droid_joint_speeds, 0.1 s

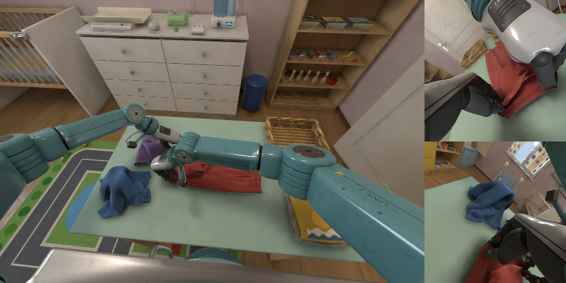R joints 65 -8 -93 67 64 -44 -5, 390 198 816, 0 0 -100, 14 99 0, 0, tips 14 33 124, 21 45 124, 4 45 124. L joints 63 42 -77 74 103 -53 -64, 506 197 815, 0 0 -100, -17 99 0, 0, tips 16 -41 125, 21 -55 125, 4 -52 126. Torso joints 326. Base. Camera 136 7 1375, 61 5 -79, 9 -100 0

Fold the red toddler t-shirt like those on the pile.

[0.09, 0.23, 0.09, 0.50, -0.18, -0.03, 0.28, 1.00, 0.000, 0.000, 0.000, 0.000, 0.000, 0.000, 0.000, 0.000, 0.000, 0.20, 0.12, -0.06, 0.31, -0.15, -0.09, 0.36, 1.00, 0.000, 0.000, 0.000, 0.000, 0.000, 0.000, 0.000, 0.000, 0.000, 0.001, 0.000, 0.000, 0.00]
